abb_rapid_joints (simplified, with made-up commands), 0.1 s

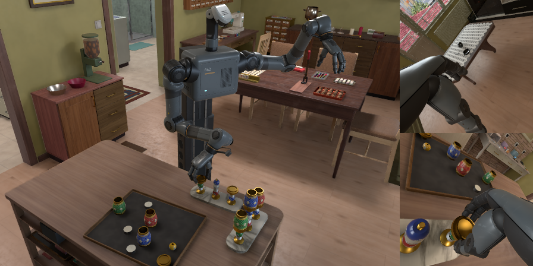R joints -8 3 -24 107 -36 -111 104, 401 -249 101, 0 0 -100, -2 -100 0, 47, tips 16 15 123, 26 78 124, 6 78 124, -13 42 57. L joints 0 76 47 120 85 -103 20, 423 462 554, 0 0 -100, -100 0 0, 96, tips 17 13 122, 29 -106 123, 6 -107 125, -18 -107 121. Torso joints 785. Camera 1441 -857 1020, -76 43 -49, 49 87 2
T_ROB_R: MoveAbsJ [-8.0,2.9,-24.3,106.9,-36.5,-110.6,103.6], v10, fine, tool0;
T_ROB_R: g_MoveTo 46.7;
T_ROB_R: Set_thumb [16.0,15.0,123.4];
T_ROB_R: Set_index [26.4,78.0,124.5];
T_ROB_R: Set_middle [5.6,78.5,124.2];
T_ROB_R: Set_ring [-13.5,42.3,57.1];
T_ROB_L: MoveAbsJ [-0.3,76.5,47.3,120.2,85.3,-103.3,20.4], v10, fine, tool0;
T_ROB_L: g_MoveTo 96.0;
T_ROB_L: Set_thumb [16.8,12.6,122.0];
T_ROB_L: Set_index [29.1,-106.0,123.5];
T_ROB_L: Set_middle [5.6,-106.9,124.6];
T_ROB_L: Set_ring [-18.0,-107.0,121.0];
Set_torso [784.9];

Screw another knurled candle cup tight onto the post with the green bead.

T_ROB_R: MoveAbsJ [-7.9,3.1,-24.2,107.1,-36.3,-110.6,103.0], v20, fine, tool0;
T_ROB_R: g_MoveTo 32.2;
T_ROB_R: Set_thumb [17.0,25.0,122.4];
T_ROB_R: Set_index [26.4,73.0,124.5];
T_ROB_R: Set_middle [5.6,73.5,123.2];
T_ROB_R: Set_ring [-13.3,42.0,57.3];
T_ROB_L: MoveAbsJ [-0.3,76.5,47.3,120.3,85.3,-103.3,20.5], v10, fine, tool0;
